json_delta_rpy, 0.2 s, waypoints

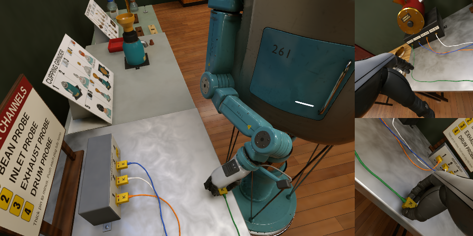R 353 -21 16, -4 -6 -100, 83 -56 0, 23, tips 15 26 125, 21 64 126, 4 65 126. L 428 221 245, 0 0 -100, -100 0 0, 96, tips 15 12 123, 21 -106 124, 4 -106 125. Base. Camera 595 96 600, -46 -53 -72, -69 72 -9

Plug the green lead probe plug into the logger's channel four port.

{"right": {"position": {"x": -0.8, "y": 0.3, "z": -1.6}, "rotation": {"roll": 0.0, "pitch": 0.2, "yaw": 0.1}, "grip": 0.07, "thumb": {"thumb_x": 0.0, "thumb_y": 3.9, "thumb_z": -1.5}, "index": {"index_x": -0.5, "index_y": -4.5, "index_z": -1.5}, "middle": {"middle_x": 0.0, "middle_y": -4.5, "middle_z": -0.6}}, "left": {"position": {"x": 0.1, "y": -0.1, "z": -0.4}}}
